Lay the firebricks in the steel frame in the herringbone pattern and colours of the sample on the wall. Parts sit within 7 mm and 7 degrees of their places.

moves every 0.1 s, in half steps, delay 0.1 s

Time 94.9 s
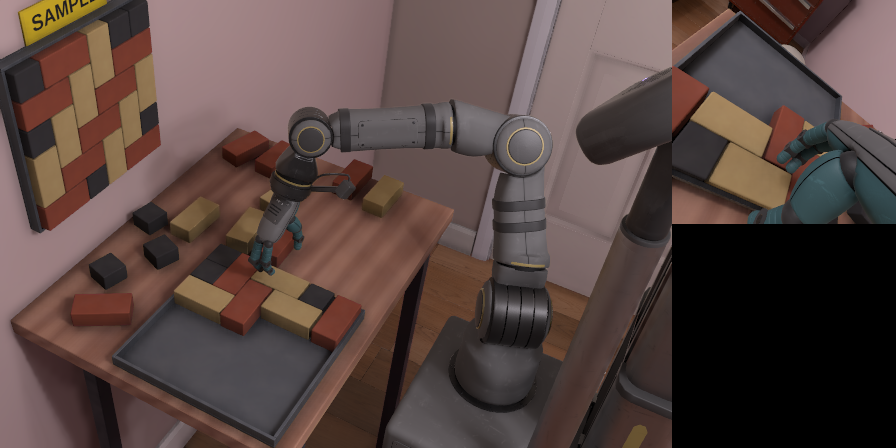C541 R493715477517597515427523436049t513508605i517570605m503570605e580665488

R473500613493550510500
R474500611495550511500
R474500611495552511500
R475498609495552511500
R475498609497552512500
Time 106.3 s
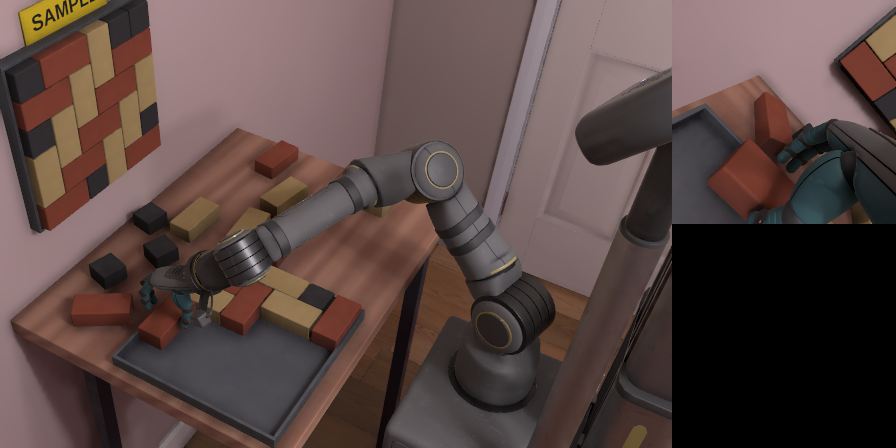C541 R451723449487599506412486546051t513507605i517571605m503571605e547673479

R502438501
hold
R499484502
hold
hold
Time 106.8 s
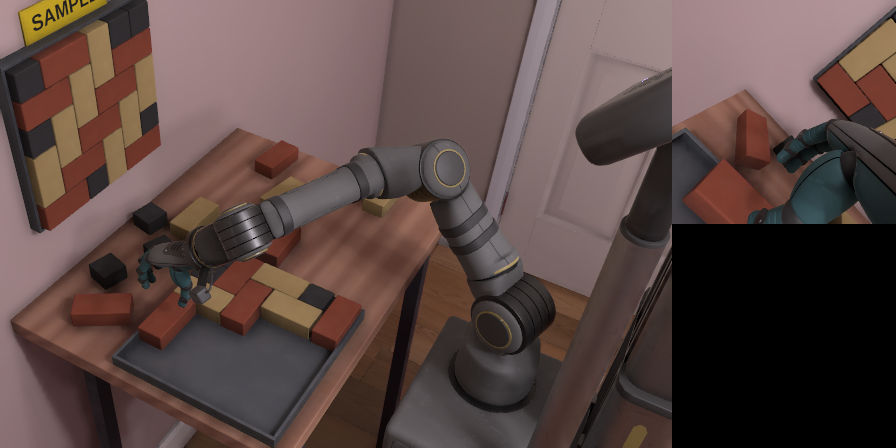C541 R451713449487599506412486546050t513508605i518570605m503571605e548672478

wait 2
R503494503
R504484511501500503500
R508466521501502503500
R514444532502502505500
R520424544503504508500
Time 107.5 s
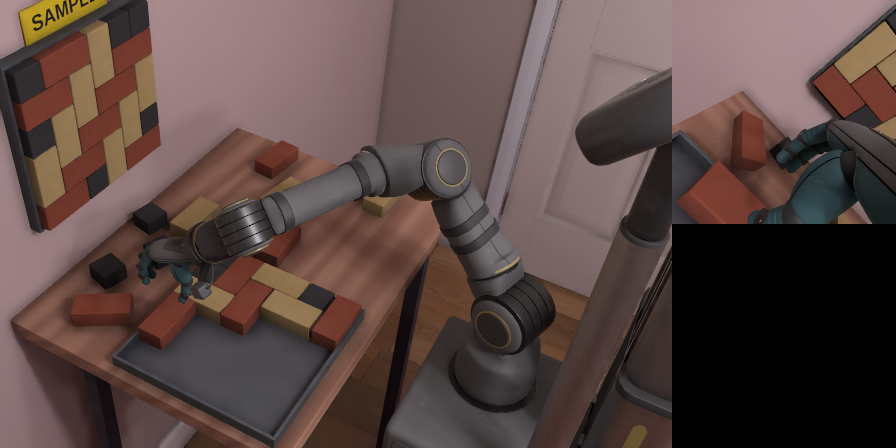C541 R451711450486599507412485546050t513508605i518570605m503571605e549671478

R531404550507506509500
R540388554509506510500e565460491
R550378555513506510500e574454480
R560372548516504509500e582452468
R567374538521504507500e581454454
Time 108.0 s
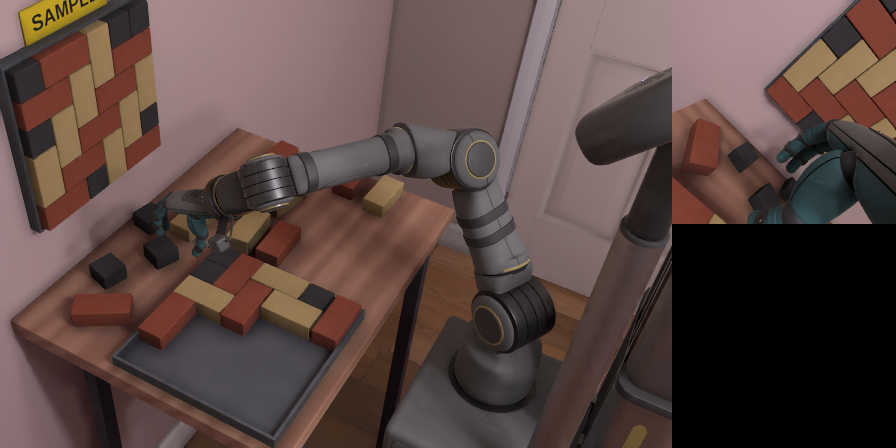C541 R458690461480597512415477548050t513508605i518570605m503571605e563663477

R571384522526502505500e579458438
R569400506531502498500e571464422
R562424488536500492500e557470405
R549454473540500483500e538478392
R531492463540500474500
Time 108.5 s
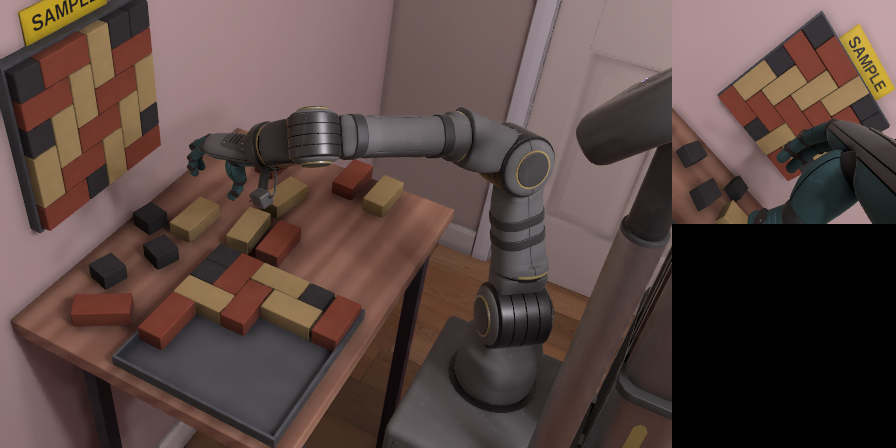C541 R471670464480593531416467543050t513508605i518571605m503571605e576656462

R510528461538500467500e492498383
R490556467531502463500e469510391
R469578482521504466500e448518410
R452588501507510473500e431524433
R440588518495514482500e424526458
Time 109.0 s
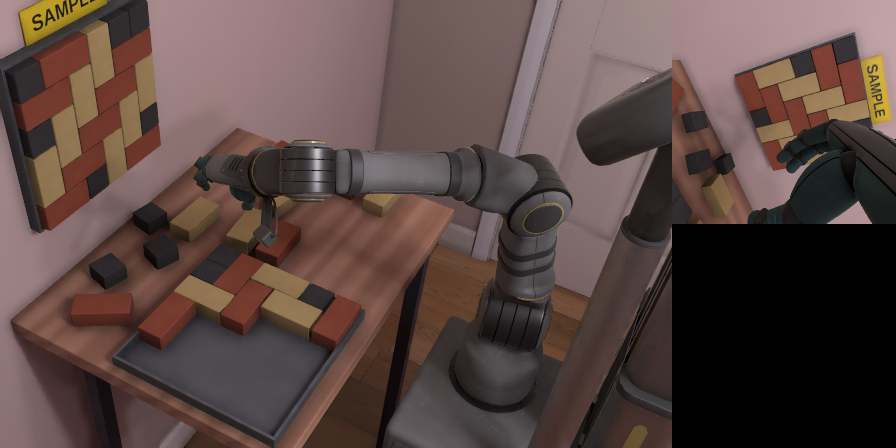C541 R472676458499586551410477538050t513508605i518571605m503571605e571657442

R434580532483518495500e425526483
R433574545475520502500e427526503
R435568555471522507500e431526518
R439566561467524510500e434526530
R443564567467524512500e439524539
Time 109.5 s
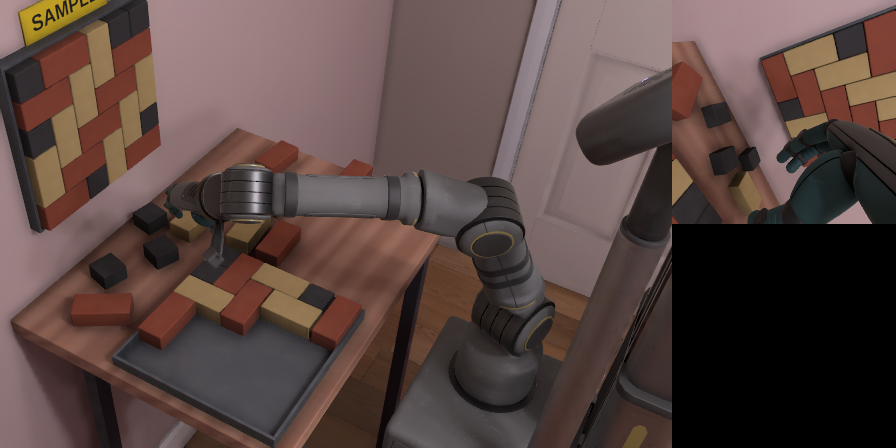C541 R460692464508591540415485551050t513508605i518571605m503571605e556662441

R448562569467524512500e446522544
R456558572467524512500e453522547
R463550571467522512500e461520551
R471544568469522511500e468520549
R476536561471520511500e476516546
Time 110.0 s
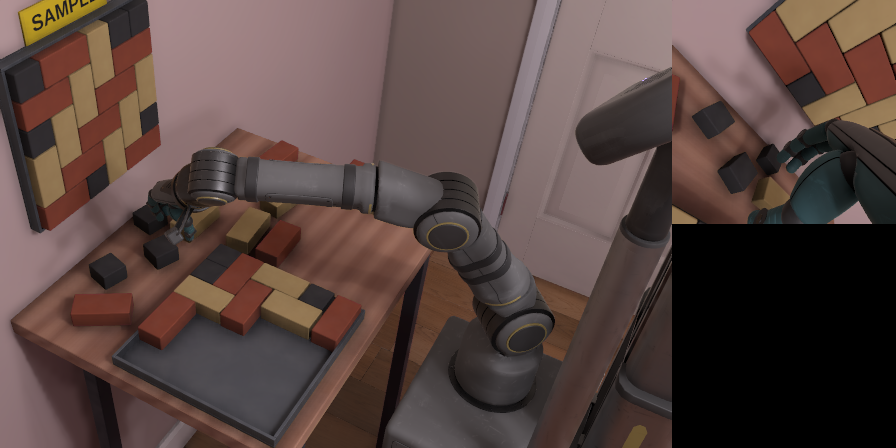C541 R450704476505598517426493566050t513508605i518571605m503571605e547667450

R481530555476518509500e480516541
R486522546481514509500e487512536
R490516537484510506500
R495510526489508506500
R497506516
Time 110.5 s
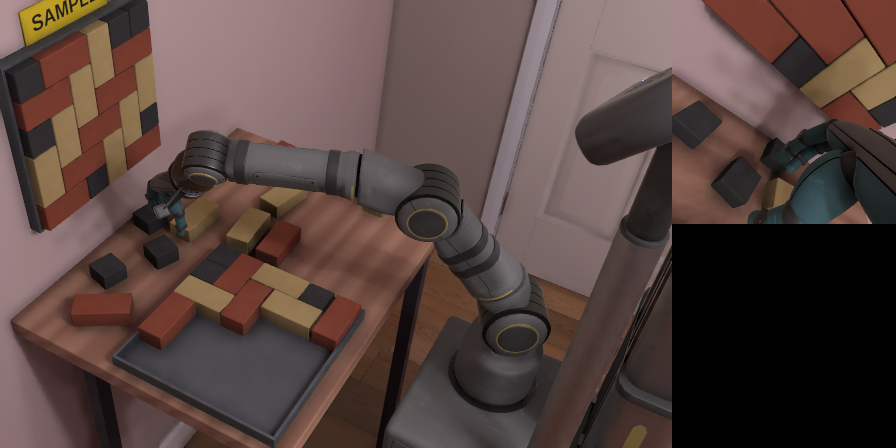C541 R447709485501600502433499575050t513508605i518571605m503571605e544669457

hold
hold
hold
R491522507
R480544511
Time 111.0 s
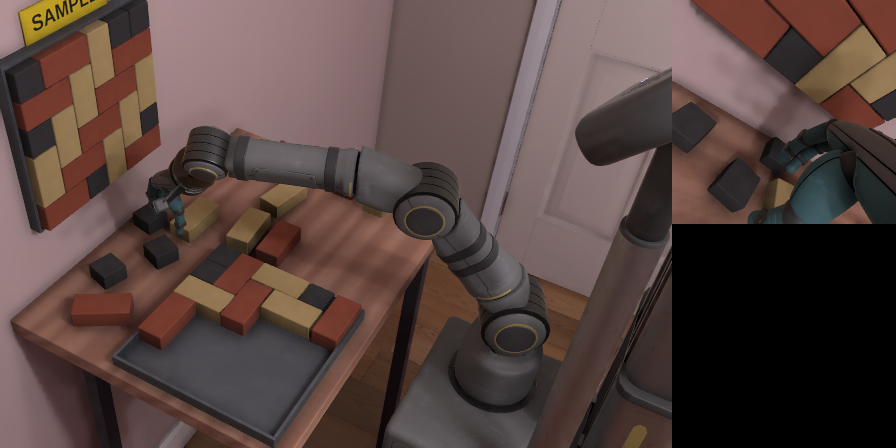C541 R446710486499600500435499576050t513508605i518571605m503571605e543670458

R471564516
R471568518501498498500
R478552515
hold
hold
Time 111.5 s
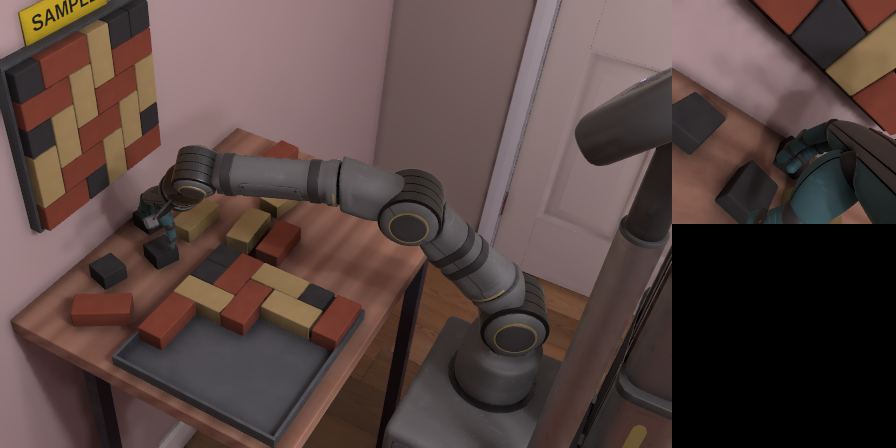C541 R441721489501600501434500575050t513508605i518571605m503571605e538674459

hold
hold
R499512502499502502500
R500522500
R500532500
R502534501
